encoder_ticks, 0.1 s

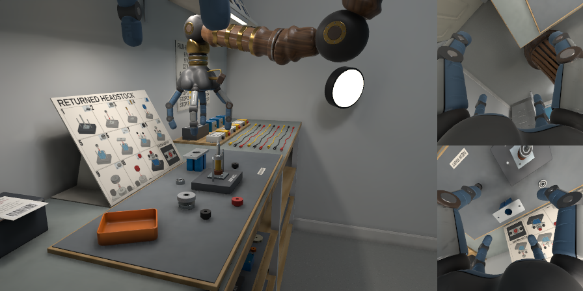R joints 18 18 11 85 -4 -102 -31, 611 -500 167, 0 -1 -100, 100 5 0, 152, tips 0 -90 179, 85 0 179, 0 82 179, -84 0 179. L joints -66 62 96 120 -63 -99 37, 558 205 368, 0 0 -100, 0 -100 0, 195, tips 0 110 179, 110 0 179, 0 -110 179, -110 0 179. Torso joints 681. Base. Camera 412 435 322, 14 -96 -23, -99 -15 0
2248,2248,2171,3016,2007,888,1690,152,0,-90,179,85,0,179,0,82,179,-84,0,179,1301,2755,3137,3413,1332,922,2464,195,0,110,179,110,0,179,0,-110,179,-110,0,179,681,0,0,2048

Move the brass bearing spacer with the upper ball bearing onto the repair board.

2242,2222,2161,3062,2020,862,1649,134,0,-82,179,74,0,179,0,70,179,-73,0,179,1301,2755,3137,3413,1332,922,2464,195,0,110,179,110,0,179,0,-110,179,-110,0,179,681,0,0,2048
